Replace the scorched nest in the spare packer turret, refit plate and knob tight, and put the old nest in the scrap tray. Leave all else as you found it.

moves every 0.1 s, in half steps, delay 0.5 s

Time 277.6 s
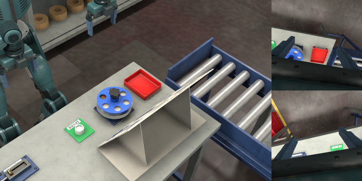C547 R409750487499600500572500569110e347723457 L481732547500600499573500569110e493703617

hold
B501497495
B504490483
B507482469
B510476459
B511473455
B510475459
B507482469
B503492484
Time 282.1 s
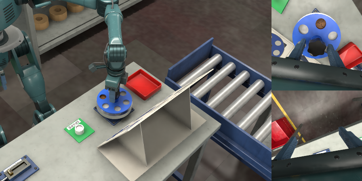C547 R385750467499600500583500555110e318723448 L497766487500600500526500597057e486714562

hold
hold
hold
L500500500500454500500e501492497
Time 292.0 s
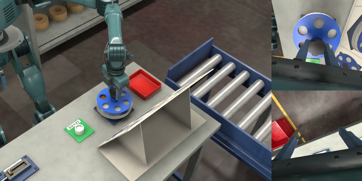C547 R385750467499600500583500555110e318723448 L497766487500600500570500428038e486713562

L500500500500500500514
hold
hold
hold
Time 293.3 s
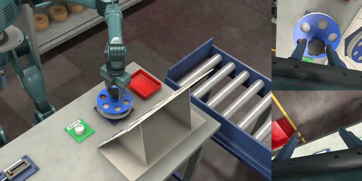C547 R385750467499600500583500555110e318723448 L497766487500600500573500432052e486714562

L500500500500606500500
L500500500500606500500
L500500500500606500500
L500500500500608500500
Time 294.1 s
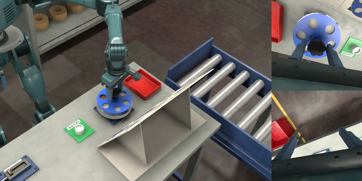C547 R385750467499600500583500555110e318723448 L497766487499600500429499429052e486714562

L500500500500606500500
L500500500500608500500
L500500500500606500500
L500500500500606500500
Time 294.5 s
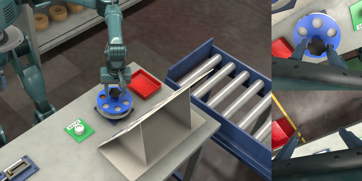C547 R385750467499600500583500555110e318723448 L497766487500600500400500502052e486714562

L500500500500606500500
L500500500500606500500
L500500500500606500500
L500500500500606500500
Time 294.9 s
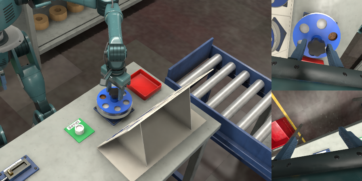C547 R385750467499600500583500555110e318723448 L497766487500600500433500574052e486713562

L502500499501606502500
L500500500501600502500
L500500500500562500500
L500500500500522500500
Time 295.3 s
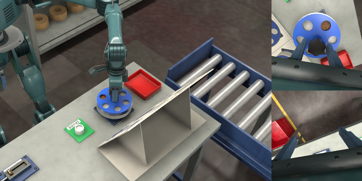C547 R385750467499600500583500555110e318723448 L497766487500600500506500600052e487713562

hold
L500500500500500500474
hold
hold
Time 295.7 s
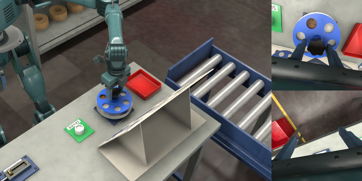C547 R385750467499600500583500555110e318723448 L497766487499600500575501566052e486714562

hold
L500500500
hold
L500500500500492500500
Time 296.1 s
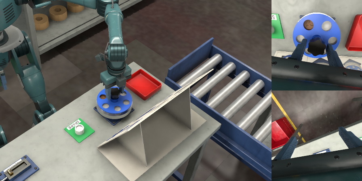C547 R385750467499600500583500555110e318723448 L497766487499600500581501558050e486714562

L500500500500454500500
L500500500500414500500
L500500500500398500500
L500500500500394500500e501494497
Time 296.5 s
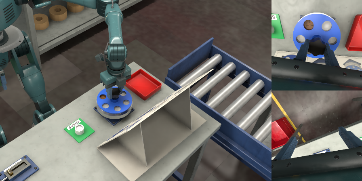C547 R385750467499600500583500555110e318723448 L497766487499600499581501558038e486714562

L500500500502394499500
L500500500502394499500
L500500500502392499500
L500500500502394499500
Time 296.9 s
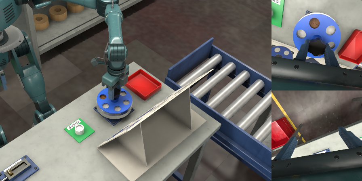C547 R385750467499600500583500555110e318723448 L497766487499600499549501587038e486714562

L500500500502394499500
L500500500502394499500
L500500500502394499500
L500500500502394499500
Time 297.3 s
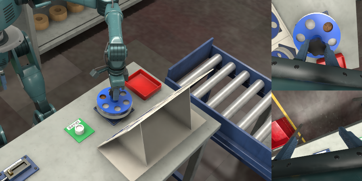C547 R385750467499600500583500555110e318723448 L497766487499600499472501596038e487713562

L500500500502394499500
L500500500502392499500e499494498
L500500500500392500500
L500500500501394502500
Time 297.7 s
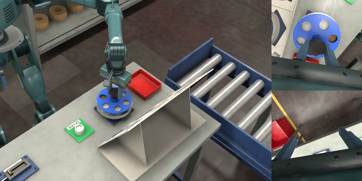C547 R385750467499600500583500555110e318723449 L497766487500600499411500546038e487714562

L502500499503394501500
L502500499500394500500
L502500499500394500500
L502500499500394500500
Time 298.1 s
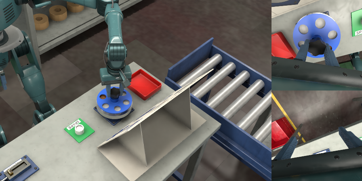C547 R385750467499600500583500555110e318723449 L497765487500600499405500467038e487714562

L502500499500392500500
L502500499500392500500
L502500499500394500500e501492497
L502500499500394500500
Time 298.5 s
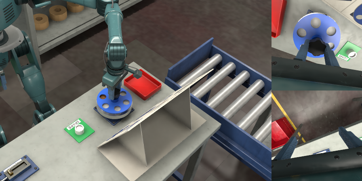C547 R385750467499600500583500555110e318723449 L497765487500600499457499410038e487714562

L502500499500394500500
L502500499500400500500
L500500500500438500500
L500500500500478500500
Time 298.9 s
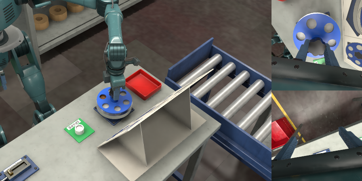C547 R385750467499600500583500555110e318723448 L497765487500600499536500407038e487714562

hold
hold
L500500500500500500514
hold
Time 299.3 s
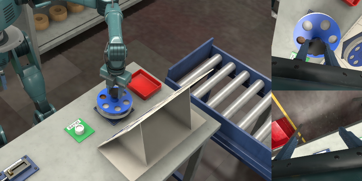C547 R385750467499600500583500555110e318723448 L497765487500600499590500456038e486713562

hold
hold
L500500500500508500500
L500500500500546500500
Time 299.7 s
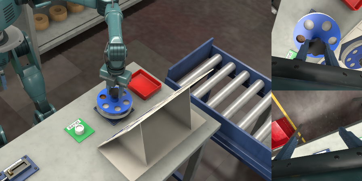C547 R385750467499600500583500555110e318723448 L497765487500600499591500459039e487713562

L500500500500586500500
L500500500500602500500
L500500500500604500500
L500500500500606500500
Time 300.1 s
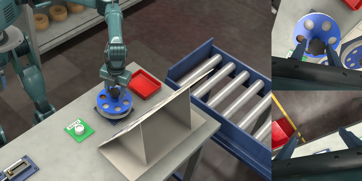C547 R385750467499600500583500555110e318723448 L497765487500600499591500459052e487713562

L500500500500606500500
L500500500500606500500
L500500500500608500500
L500500500501608502500
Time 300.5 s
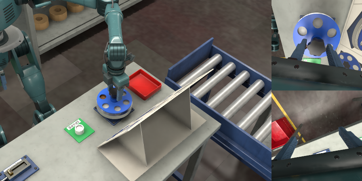C547 R385750467499600500583500555110e318723448 L497765487500600499550500413052e487713562

L500500500501606502500
L500500500500606500500
L500500500498606501500
L500500500498606501500
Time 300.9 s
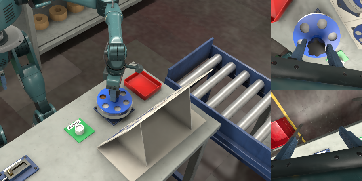C547 R385750467499600500583500555110e318723448 L497765487500600499472499404052e486714562

L500500500500606500500
L500500500500606500500
L500500500500606500500
L500500500500608500500e501492497
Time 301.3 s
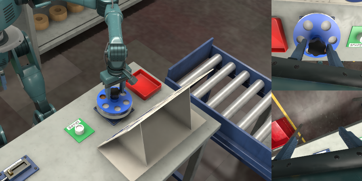C547 R385750467499600500583500555110e318723448 L497765487499600500411499454052e486714561

L500500500500606500500
L500500500500606500500
L500500500500606500500
L500500500501606502500
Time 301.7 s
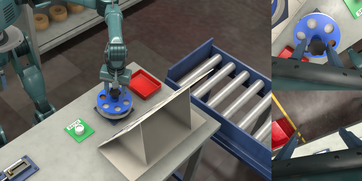C547 R385750467499600500583500555110e318723449 L497765487499600500405500532052e486714562

L500500500501606502500
L500500500500606500500
L500500500498606501500
L500500500500606500500
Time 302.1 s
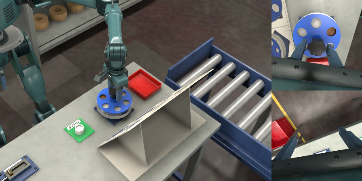C547 R385750467499600500583500555110e318723449 L497765487500600500458500591052e486713562

L500500500500600500500
L500500500500562500500
hold
hold
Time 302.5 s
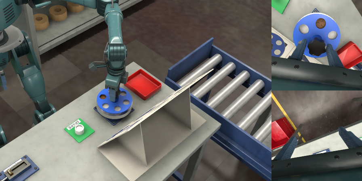C547 R385750467499600500583500555110e318723448 L497765487500600500536500593052e486713562

L500500500500500500474
hold
hold
hold
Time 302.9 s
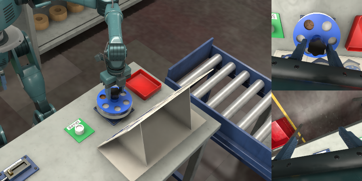C547 R385750467499600500583500555110e318723448 L497765487500600499581501558052e487713562

L500500500500492500500
L500500500500454500500
L500500500500416500500
L500500500500398500500
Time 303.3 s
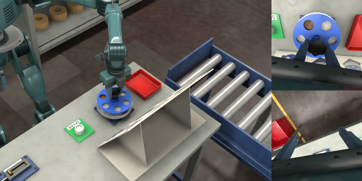C547 R385750467499600500583500555110e318723448 L497765487500600499581501558039e487713562

L500500500500394500500
L500500500500394500500e502492499
L500500500500394500500
L500500500500394500500
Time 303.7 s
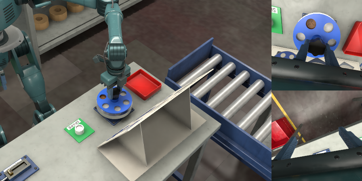C547 R385750467499600500583500555110e318723448 L497765487500600499566501575038e487714562

L500500500500394500500
L500500500500394500500
L500500500500394500500
L500500500500396500500
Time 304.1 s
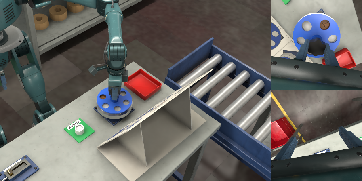C547 R385750467499600500583500555110e318723449 L497765487500600499492501600038e486713562

L500500500500394500500
L500500500500394500500
L500500500502396499500
L500500500502396499500
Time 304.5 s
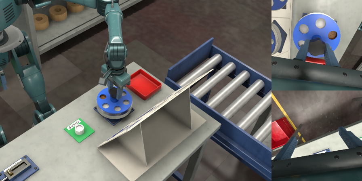C547 R385750467499600500583500555110e318723449 L497765487500600500423500564038e487713562

L500500500500394500500
L500498500500392500500
L500498500502394499500e501490497
L500496500500396500500
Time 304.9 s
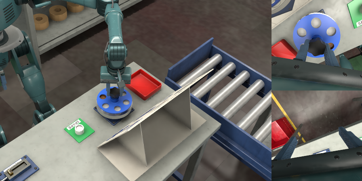C547 R385750467499600500583500555110e318723448 L497765487499600499401499490038e487714562

L500494500500396500500
L502494499502394499500
L500494500500400500500
L500498500500438500500
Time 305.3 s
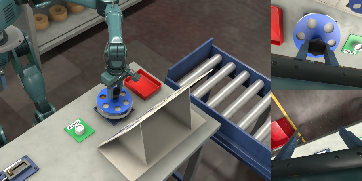C547 R385750467499600500583500555110e318723448 L497765487499600499438499421038e487714562

hold
hold
hold
L499478498
